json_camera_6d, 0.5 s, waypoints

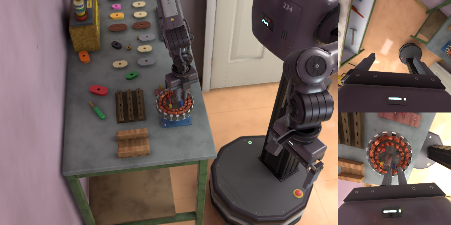R 47 -62 1535, 2 64 76, 90 -34 26, 16. L 279 121 938, 3 64 77, -53 -64 56, 110. Base. Camera 1269, -3 -65 -76
{"right": {"position": [0.047, -0.062, 1.535], "rotation": [-0.429, -0.683, 0.591, 0.903, -0.342, 0.260], "gripper": 0.016}, "left": {"position": [0.279, 0.121, 0.938], "rotation": [-0.846, 0.422, -0.325, -0.532, -0.639, 0.556], "gripper": 0.110}, "base": [0.000, 0.000, 0.000]}

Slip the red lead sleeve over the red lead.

{"right": {"position": [0.047, -0.130, 1.566], "rotation": [-0.429, -0.683, 0.592, 0.903, -0.343, 0.259], "gripper": 0.016}, "left": {"position": [0.279, 0.121, 0.938], "rotation": [-0.846, 0.422, -0.325, -0.532, -0.638, 0.556], "gripper": 0.110}, "base": [0.000, 0.000, 0.000]}
